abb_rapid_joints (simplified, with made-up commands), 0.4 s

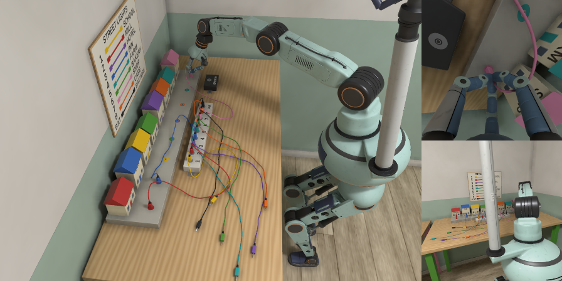R joints 35 66 32 20 58 -42, 642 -402 828, 36 -1 -93, 93 1 36, 0, tips 0 -6 144, 8 4 145, -8 5 145. Torso joints 211. Base. Camera 329 1077 1790, 11 -71 -69, -99 -13 -2
MoveAbsJ [34.6,65.7,31.7,19.7,57.6,-41.9], v10, fine, tool0;
g_MoveTo 0.0;
Set_thumb [0.0,-5.7,144.1];
Set_index [7.8,4.1,144.8];
Set_middle [-7.9,5.2,144.8];
Set_torso [210.8];
Set_base [0.0,0.0,0.0];

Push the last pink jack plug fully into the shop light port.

MoveAbsJ [34.6,68.1,28.2,19.4,59.3,-41.2], v40, fine, tool0;
g_MoveTo 3.9;
Set_thumb [0.0,6.5,136.9];
Set_index [-11.1,-6.6,131.7];
Set_middle [11.2,-6.5,131.6];
Set_base [0.0,0.1,0.0];
